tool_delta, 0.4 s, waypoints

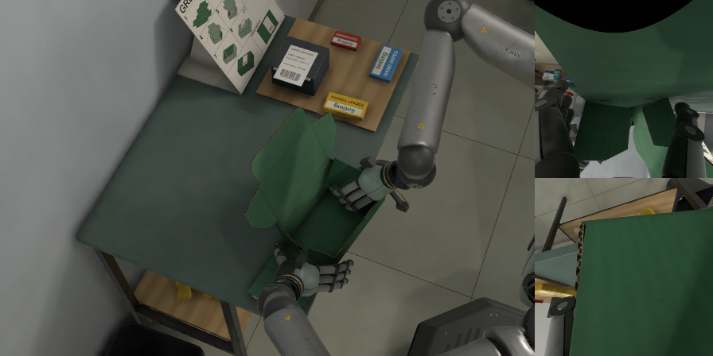R 117 1512 866, -54 78 31, -56 -6 -83, 53, tips 0 -35 145, 23 36 146, 0 36 147, -23 32 147. L 24 1533 688, 32 65 69, -91 1 41, 126, tips 0 84 140, 23 -82 142, 0 -81 142, -23 -82 142. Base. Camera 2371, -4 86 51, 100 5 0

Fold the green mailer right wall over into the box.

R490500487499473500489t500501500i500500500m500496500r500501499 L501500500t500499500i500500500m500500500r500500500 B500500500
